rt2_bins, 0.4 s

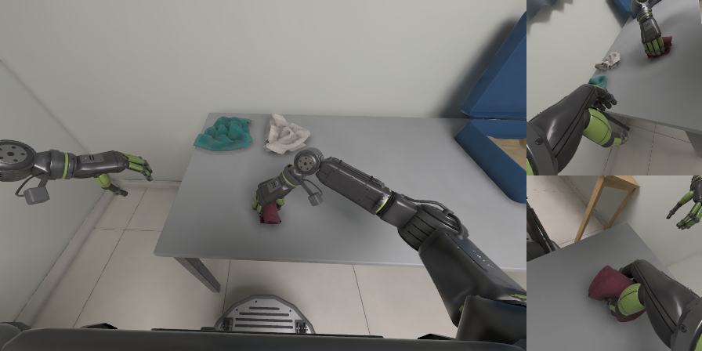R 411 -8 777, -1 1 -100, -26 97 1, 19, tips 16 31 124, 21 65 125, 4 65 125, -13 61 122, -28 63 109. L 419 373 899, 12 -16 -98, -63 75 -20, 60, tips 15 -10 125, 21 -84 126, 4 -84 125, -12 -85 121, -28 -87 109. Base. Head 1 50. Camera 99 4 1332, 64 2 -77, 3 -100 0

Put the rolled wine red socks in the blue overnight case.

0 128 128 134 128 128 128 205 128 127 129 128 128 128 128 128 128 128 127 128 128 127 128 128 128 128 128 128 128 95 128 128 128 128 128 128 128 128 128 128 128 128 128 128 128 128 128 128 128 128
